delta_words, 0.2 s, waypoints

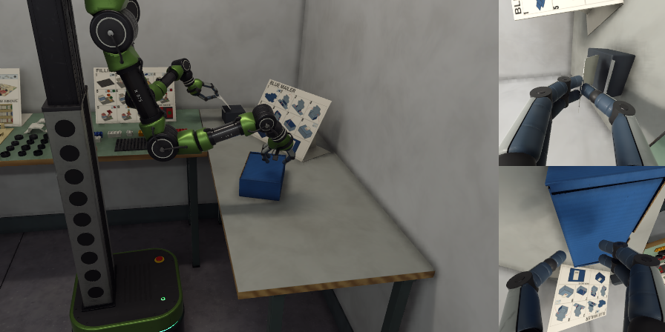R 127 672 1355, -4 87 50, -98 -13 14, 46, tips 0 -32 145, 12 32 146, -12 32 146. L -159 649 2060, 88 41 25, -40 91 -10, 0, tips 0 6 145, 12 -6 147, -12 -8 146. Base. Camera 1613, 2 46 89, 100 -4 0

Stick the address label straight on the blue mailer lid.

R right 3 up 2 near 5 tipnear 1 ccw 1 tipright 2 close 14t500511498i500491499m500491499 L right 18 up 15 near 62 cw 1t500492496i500509497m500505498 B500500500
